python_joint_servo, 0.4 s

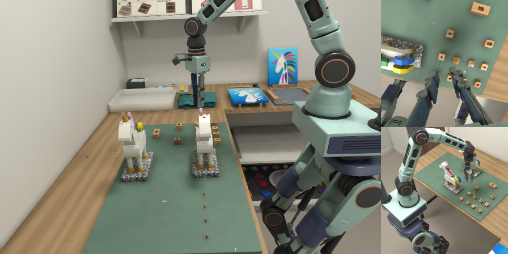R joints 21 22 -2 107 1 51 -53, 456 -174 200, 0 0 -100, 49 -87 0, 27. Torso joints 379. Base. Camera 453 825 547, 3 -91 -42, -100 -2 -4
arm.servo_j([0.368, 0.385, -0.029, 1.870, 0.020, 0.886, -0.922])
arm.gripper.move(0.027)
torso.move(0.379)
base.move(0.000, 0.000, 0.000)

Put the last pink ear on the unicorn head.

arm.servo_j([0.426, 0.527, -0.109, 1.788, 0.070, 0.826, -0.776])
